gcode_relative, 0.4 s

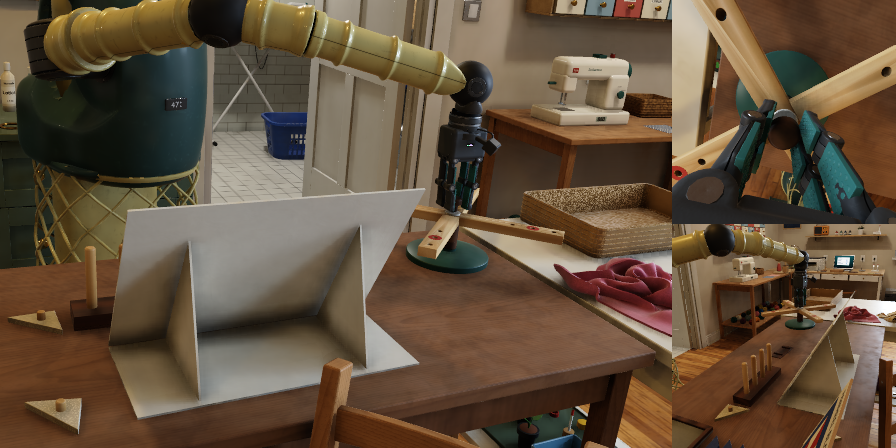R 878 202 128, 0 0 -100, -35 -94 0, 28. Camera 1692 -1020 567, -64 69 -33, 71 70 8

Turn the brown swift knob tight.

G91 G1 X0.0 Y0.0 Z0.0 A0.1 B0.1 C-44.2 S0.5
